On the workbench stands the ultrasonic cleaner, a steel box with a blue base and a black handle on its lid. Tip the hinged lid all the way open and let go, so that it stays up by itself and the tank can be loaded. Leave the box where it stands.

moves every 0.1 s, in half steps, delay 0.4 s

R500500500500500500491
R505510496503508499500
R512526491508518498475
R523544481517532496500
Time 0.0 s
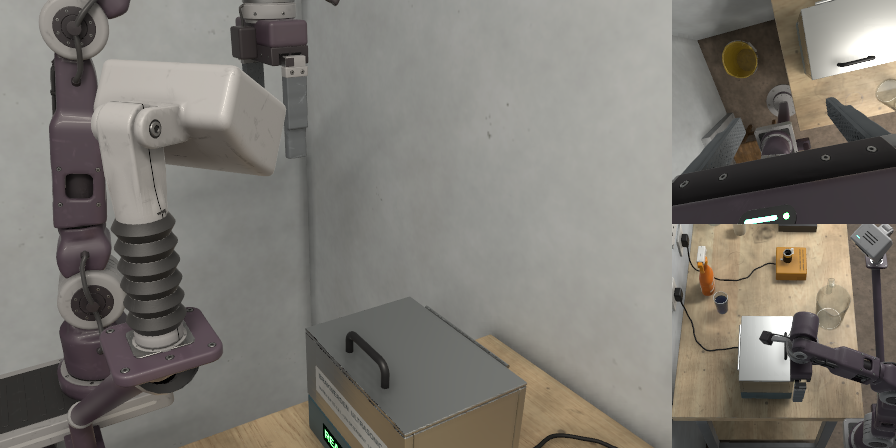C523 R480548440500600500549500413110e425510432

R533558473523544493483
R537564467526552492500
R536564461526554492485
R534562457524554491500
R532560452524554491484
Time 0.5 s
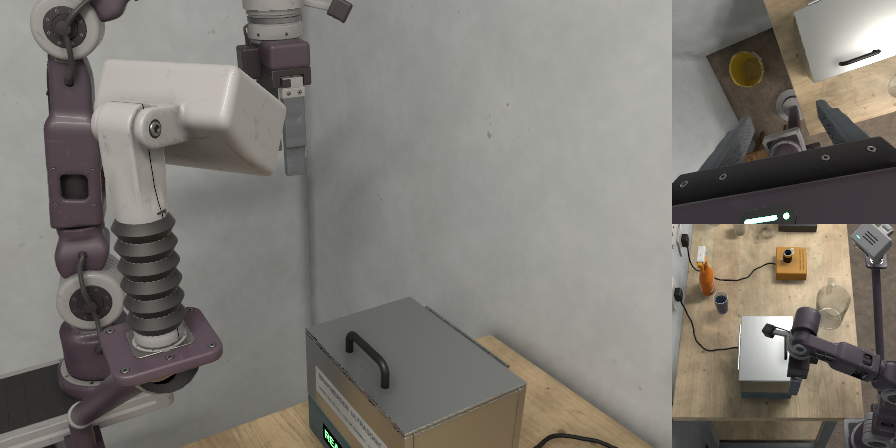C523 R483555438502600508535506406075e424510431

R530556448524554491500
R526554443527554491492
R522552438526554492500
R518550433526554492500
R513548430524554491500
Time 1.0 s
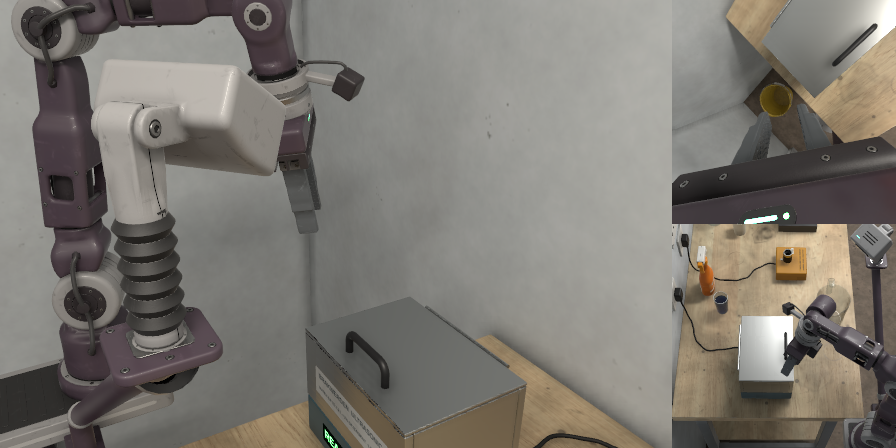C523 R492571427516595526491528404037e422510428

R508548427524554491500
R501548423523554493500
R496548420525554494500
R492542429522546495500
R491532443517536496500
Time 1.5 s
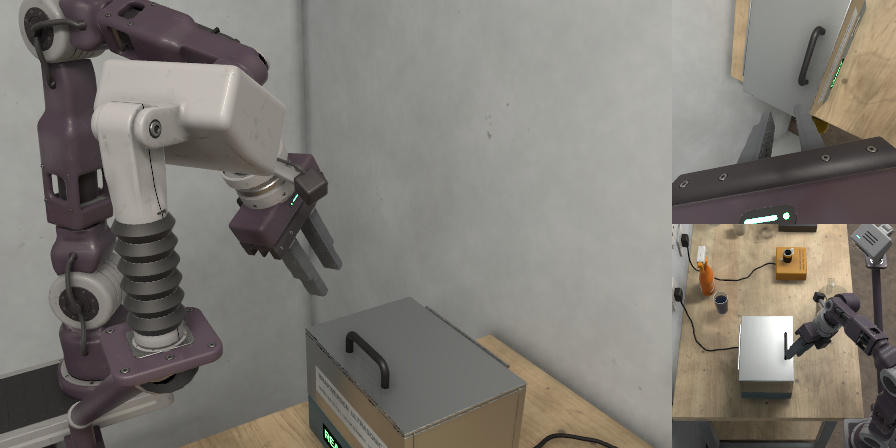C523 R496584411538586535453550427029e425510426

R493520463509524496500
hold
hold
hold
hold
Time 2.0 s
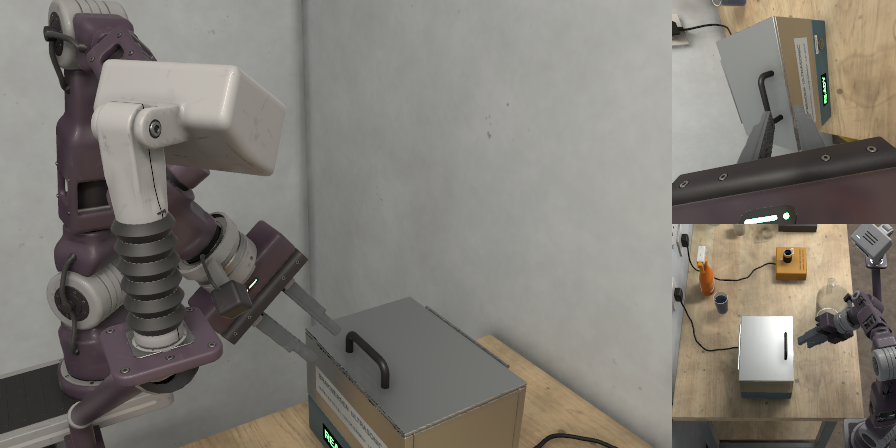C523 R495594394555577532434564461029e433512421

R502504501
R513520506
R525538513502500501500
R533546518
R533544518
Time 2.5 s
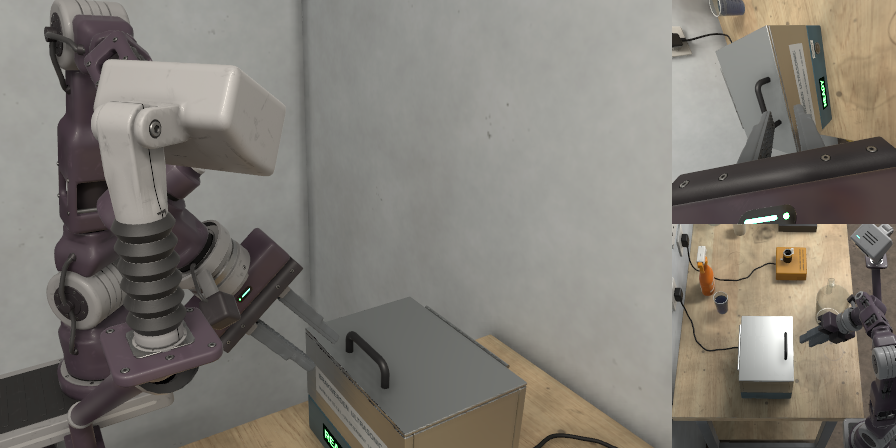C523 R495594393557576531433564463029e434512420

R530538516
R525528513
R517518511
R510508506
R509494505
